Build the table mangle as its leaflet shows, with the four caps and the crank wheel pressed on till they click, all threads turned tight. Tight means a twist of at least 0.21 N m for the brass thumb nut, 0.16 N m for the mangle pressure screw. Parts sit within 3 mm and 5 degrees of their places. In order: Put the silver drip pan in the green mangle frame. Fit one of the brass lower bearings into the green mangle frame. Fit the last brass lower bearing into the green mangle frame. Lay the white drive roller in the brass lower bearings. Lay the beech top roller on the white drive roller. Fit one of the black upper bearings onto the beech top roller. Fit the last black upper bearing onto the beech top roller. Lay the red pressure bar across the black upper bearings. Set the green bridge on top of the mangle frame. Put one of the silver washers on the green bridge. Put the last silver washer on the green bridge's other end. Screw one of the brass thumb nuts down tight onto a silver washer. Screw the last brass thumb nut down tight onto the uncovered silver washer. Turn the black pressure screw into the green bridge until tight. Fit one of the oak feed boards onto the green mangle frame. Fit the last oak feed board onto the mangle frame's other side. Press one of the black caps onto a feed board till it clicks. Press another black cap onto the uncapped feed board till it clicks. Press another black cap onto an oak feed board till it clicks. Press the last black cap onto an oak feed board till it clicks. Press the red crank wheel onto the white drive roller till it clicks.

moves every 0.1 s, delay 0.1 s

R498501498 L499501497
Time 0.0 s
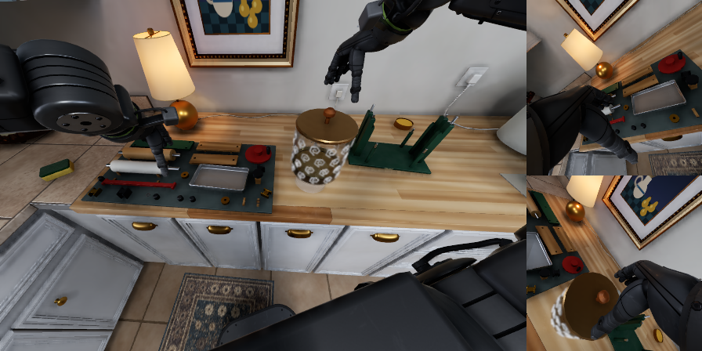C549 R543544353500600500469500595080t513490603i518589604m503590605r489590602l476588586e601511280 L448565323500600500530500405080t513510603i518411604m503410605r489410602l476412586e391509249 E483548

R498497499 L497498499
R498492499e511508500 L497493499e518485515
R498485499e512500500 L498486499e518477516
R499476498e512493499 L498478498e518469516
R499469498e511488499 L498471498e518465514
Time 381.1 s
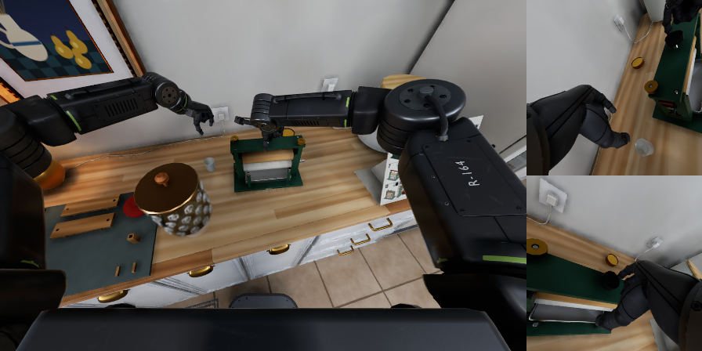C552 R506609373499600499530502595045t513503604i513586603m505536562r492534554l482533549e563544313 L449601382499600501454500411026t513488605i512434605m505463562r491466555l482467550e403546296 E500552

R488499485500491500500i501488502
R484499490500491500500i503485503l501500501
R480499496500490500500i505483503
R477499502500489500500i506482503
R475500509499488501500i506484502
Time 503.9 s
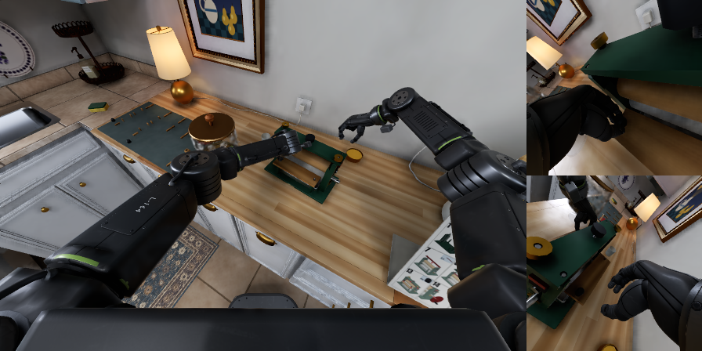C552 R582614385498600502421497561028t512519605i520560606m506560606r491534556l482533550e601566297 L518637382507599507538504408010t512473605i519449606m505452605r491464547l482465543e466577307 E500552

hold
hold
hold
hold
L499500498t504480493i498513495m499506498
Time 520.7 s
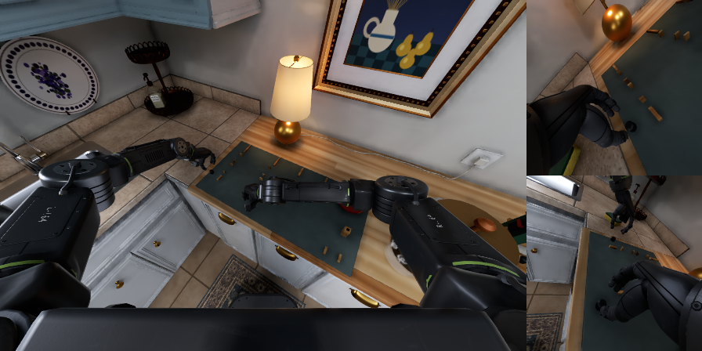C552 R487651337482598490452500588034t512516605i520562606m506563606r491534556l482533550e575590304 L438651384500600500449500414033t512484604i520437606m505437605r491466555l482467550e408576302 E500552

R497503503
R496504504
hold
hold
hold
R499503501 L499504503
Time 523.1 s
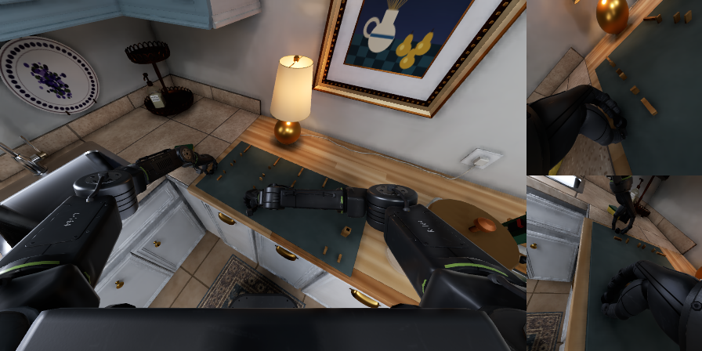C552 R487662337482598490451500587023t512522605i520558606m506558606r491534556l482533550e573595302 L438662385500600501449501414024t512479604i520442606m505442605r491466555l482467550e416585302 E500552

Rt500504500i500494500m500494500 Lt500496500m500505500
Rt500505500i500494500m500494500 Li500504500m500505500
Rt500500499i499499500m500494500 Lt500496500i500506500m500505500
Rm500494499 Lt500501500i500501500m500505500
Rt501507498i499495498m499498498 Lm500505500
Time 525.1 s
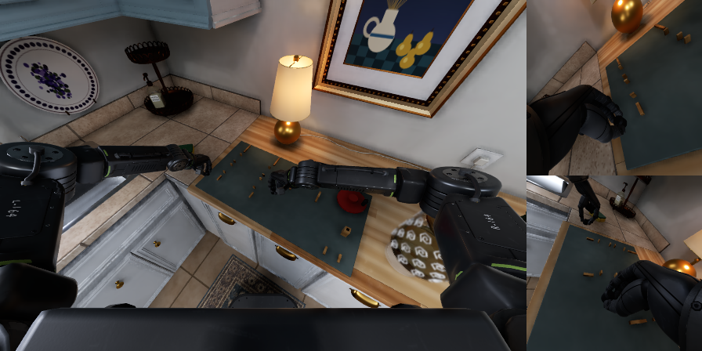C552 R513639345483598491453500588009t512528605i520552606m504547605r492534548l482534544e596576300 L438649371499600499469499405011t512474604i520450606m505451605r492465548l482466543e399563299 E500552

R557468517500501499500 L500485467501482500500e476497477
R558469517500501498500 L500486467500482500500
R558469517 L500486466500482500500
R558469517500502499500i498487495m501495498r500501499 L500487466500482499500
R557469517500502499500 L499487465500482500500
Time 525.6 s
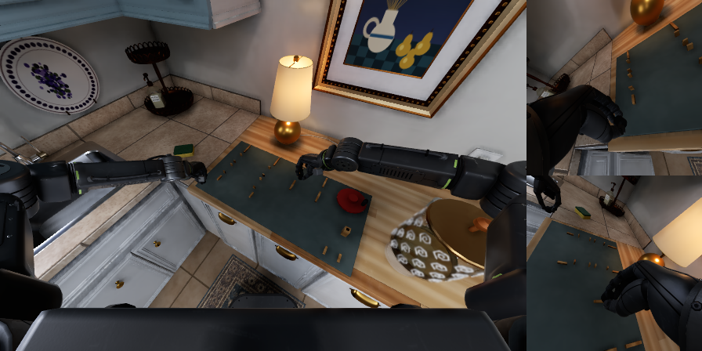C552 R538625352485599492454499589009t512528604i520552606m504547604r492535548l482535543e610563291 L439642356500600500494500400011t512474604i520450606m505451605r492465548l482465543e388563289 E500552

R557468517 L499488465499482500500
R557468517501501498500t502512496i498489496m500497499 L499488465499483500500
R557469517i497489496 L500488465499483500500e495497493
R556469516t503514495i497488495m499496498 L500489467499484500500e497496496
R553471515500501499500t503517495m500495498 L500490471499485500500
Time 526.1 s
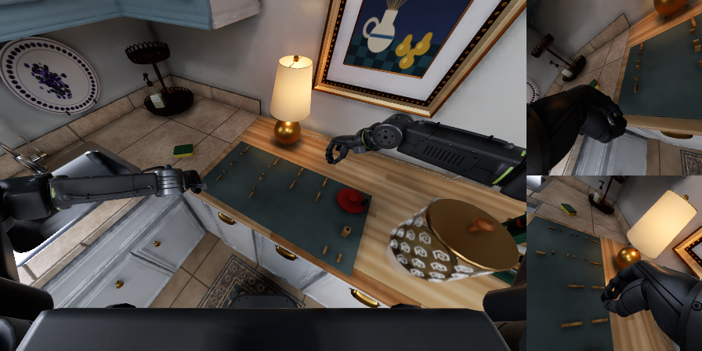C552 R563611359486599494456499590009t512527604i521551606m505548605r492536547l482535543e617557281 L439636341500600501520501402011t512474604i520450606m504451605r492465548l482465543e383563282 E500552

R544476513t503518494i497487495 L499493477499488500500
R534482511500501499500 L499495483499491500500
R520489507500501499500 L498498490
L498500496499497500500
Rt503512497i499489497m500498499
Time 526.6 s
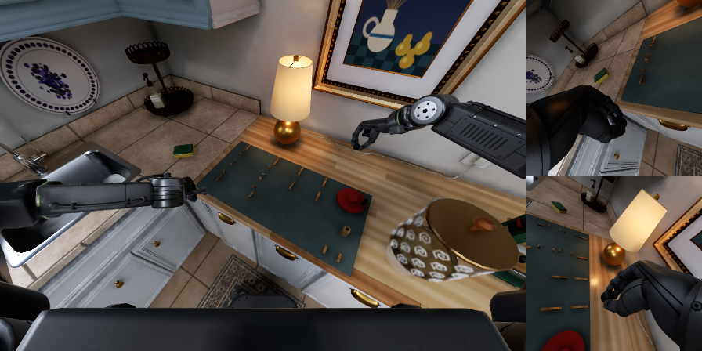C552 R580601363486599494457499590009t512528605i520552606m506547605r492536547l482535543e619555278 L440632331500600501535501406011t512474604i520450606m504451605r492465548l482465543e381562280 E500552

L499502501
Rt502512496
hold
hold
hold
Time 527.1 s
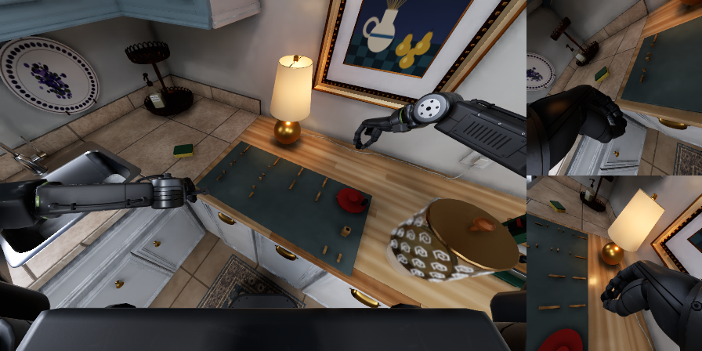C552 R581600364487599494457499590010t512527605i521552606m506548605r492536547l482535543e620555277 L440632331500600500537500407011t512474604i520450606m504451605r492465548l482465543e382562280 E500552

L498503503
L497505504
L497505504
hold
hold
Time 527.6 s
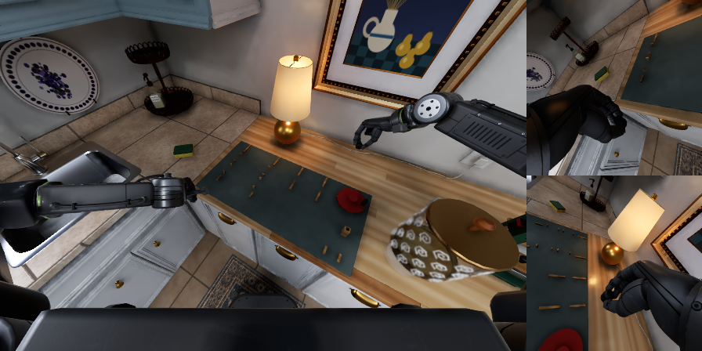C552 R581600364487599494457499590010t512527604i521552606m506548605r492536547l482535543e620555277 L439632331500600500537500407011t512474604i520450606m504451605r492465548l482465543e382562280 E500552

hold
hold
Lt502484495i498512495m500506497r500499499 B498496500
B494490500
B489482500
B485475500
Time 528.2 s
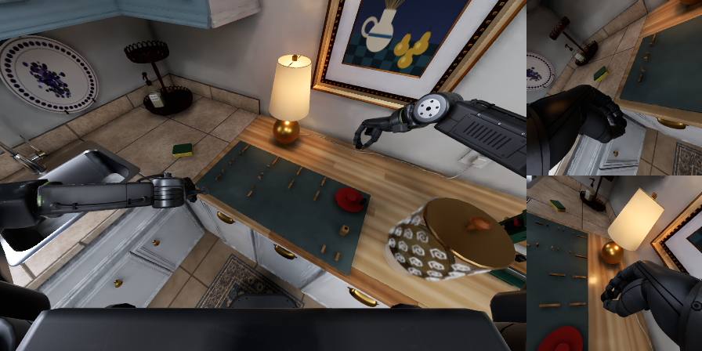C552 R582600364487599494457500590010t512527604i521552606m506548605r492536547l482535543e619555278 L440633331500600500536500407010t511474604i520451605m505451605r492464547l482465543e382562280 E500552

B481469501
B478464501
Rt503512497i497489496 B475458500
B472454500
B470450500
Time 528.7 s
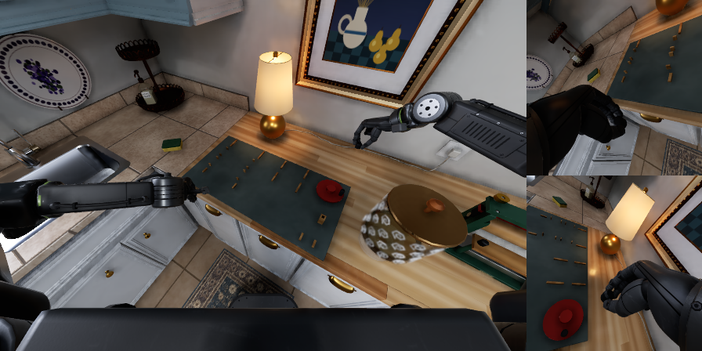C552 R581600364487599494457500590010t513527605i520552606m506548605r492536547l482535543e617555280 L439633332500600500536500407010t511475604i520451605m505451605r492464547l482465543e379562282 E500552

B468446500
B466443501
L496500498500500500500 B465441501
B464440501
B463440500
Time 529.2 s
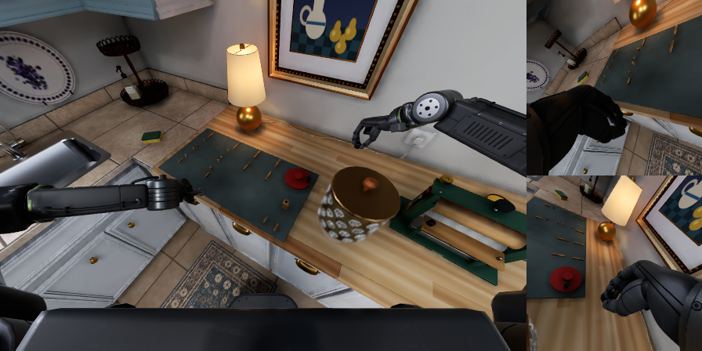C552 R577601361486599494457499590010t513527605i520552606m506547605r492536547l482535543e611553275 L435632329500600500536500407010t511475604i520451605m505451605r492464547l482465543e371561275 E500552

B463440500
B464441501
B466443500
Lt504483495 B468445500
B471449500
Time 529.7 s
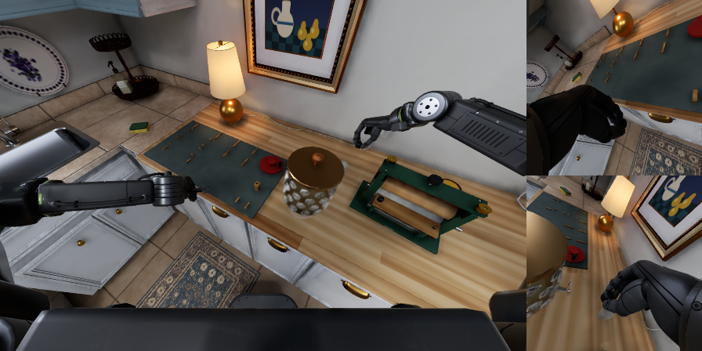C552 R581600365487599494457500590010t513527605i520552606m506547605r492536547l482535543e615554280 L439632332500600500537500407010t511475604i520451605m505451605r492464547l482465543e378561282 E500552

B473453501
Rt502513496m500499500 B474458500
B476463500
B480468500
B485474500
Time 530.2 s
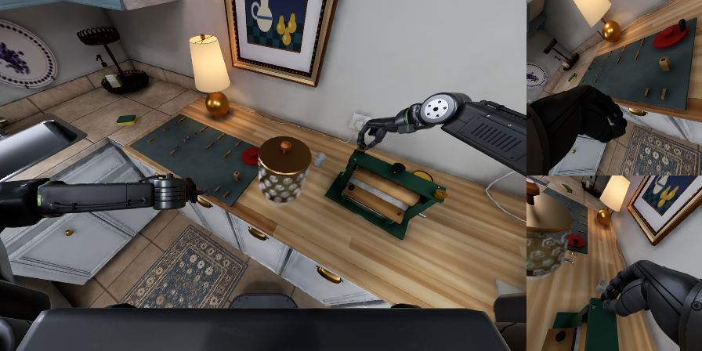C552 R584599362487599495457499590010t513527605i520552606m506548605r492536547l482535543e621554275 L442631330500600501537501407011t512475605i520451605m505451605r492464547l482465543e383561281 E500552

B489481500
B493488500
B497494500
hold
Li497512495m500505498
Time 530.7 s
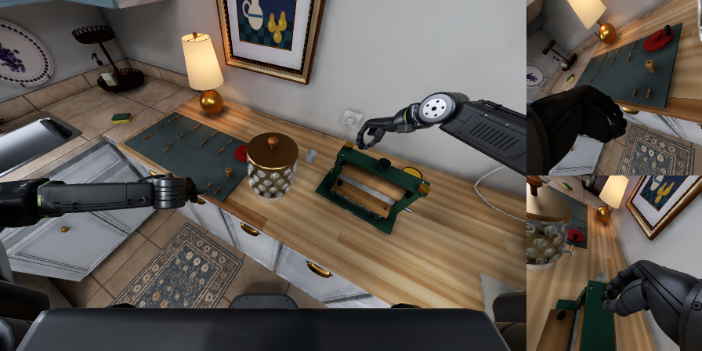C552 R583600362487599494457500590010t513527605i520552606m506548605r492536547l482535543e623553273 L442632329500600500537500407011t512475605i520451605m505451605r492464547l482465543e384561278 E500552

hold
hold
R510499510500501501500
R519500521500502502500
R528506533500503503500
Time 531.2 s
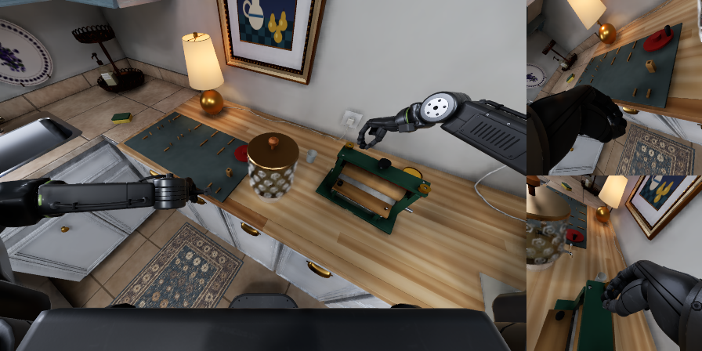C552 R586600363486599494457499590010t513527605i520552606m506548605r492536547l482535543e623554273 L442632329500600500536500407011t512475605i520451605m505451605r492464547l482465543e385561278 E500552

R531515537500504504500t501514496i498488496m500498499
R525534529t501516494i498487495m500497498
R516551517t502518494i498486495m499496498
R508561507
R505562502t503517494e487526512
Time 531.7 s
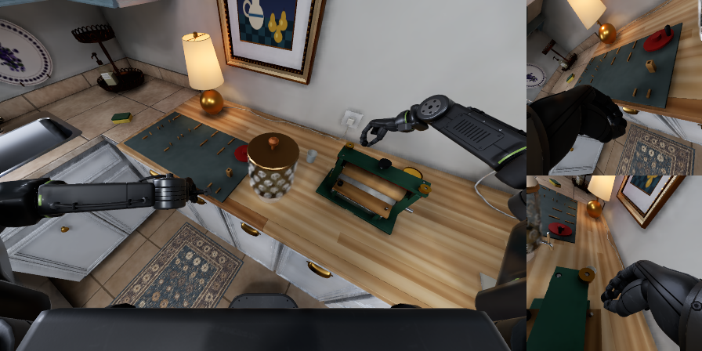C552 R595612375481598494461498592009t511528604i521551606m505548605r492536547l482535543e617559283 L442632329500600500536500407011t512475605i520451605m505451605r492464547l482465543e385561278 E500552

R503553501501501500500t504516494
R501541501
R500525500
Rt505516495i496485494
hold
